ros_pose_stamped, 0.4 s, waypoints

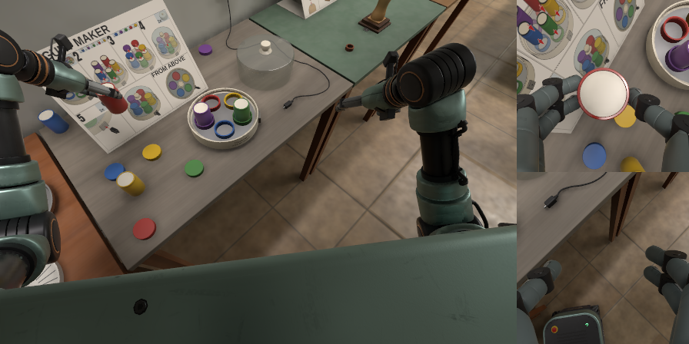R 492 -309 207, 54 -6 -84, -11 -99 0, 86, tips 0 -52 146, 12 51 147, -12 51 147. L 619 329 209, 50 -23 -84, -42 -91 0, 43, tips 0 32 145, 12 -28 146, -12 -29 146. Base. Camera 118 -7 638, 46 -6 -89, -12 -99 0
right_pose: {position: {x: 0.4916, y: -0.3090, z: 0.2072}, orientation: {x: 0.959, y: -0.052, z: 0.280, w: 0.016}}
right_gripper: {position: 0.0860}
right_thumb: {thumb_x: 0.0000, thumb_y: -0.0522, thumb_z: 0.1456}
right_index: {index_x: 0.0115, index_y: 0.0508, index_z: 0.1468}
right_middle: {middle_x: -0.0115, middle_y: 0.0510, middle_z: 0.1468}
left_pose: {position: {x: 0.6187, y: 0.3288, z: 0.2092}, orientation: {x: 0.936, y: -0.207, z: 0.278, w: 0.063}}
left_gripper: {position: 0.0434}
left_thumb: {thumb_x: 0.0000, thumb_y: 0.0318, thumb_z: 0.1451}
left_index: {index_x: 0.0115, index_y: -0.0281, index_z: 0.1462}
left_middle: {middle_x: -0.0115, middle_y: -0.0293, middle_z: 0.1464}
base: {forward: 0.0000, left: 0.0000, turn_left: 0.000}

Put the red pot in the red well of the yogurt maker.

right_pose: {position: {x: 0.4914, y: -0.3095, z: 0.2070}, orientation: {x: 0.958, y: -0.051, z: 0.280, w: 0.015}}
right_gripper: {position: 0.0863}
right_thumb: {thumb_x: 0.0000, thumb_y: -0.0526, thumb_z: 0.1454}
right_index: {index_x: 0.0115, index_y: 0.0509, index_z: 0.1467}
right_middle: {middle_x: -0.0115, middle_y: 0.0513, middle_z: 0.1467}
left_pose: {position: {x: 0.6865, y: 0.1944, z: 0.1814}, orientation: {x: 0.925, y: -0.251, z: 0.276, w: 0.076}}
left_gripper: {position: 0.0281}
left_thumb: {thumb_x: 0.0000, thumb_y: 0.0167, thumb_z: 0.1411}
left_index: {index_x: 0.0115, index_y: -0.0166, index_z: 0.1433}
left_middle: {middle_x: -0.0115, middle_y: -0.0163, middle_z: 0.1434}
base: {forward: 0.0000, left: -0.0001, turn_left: 0.000}
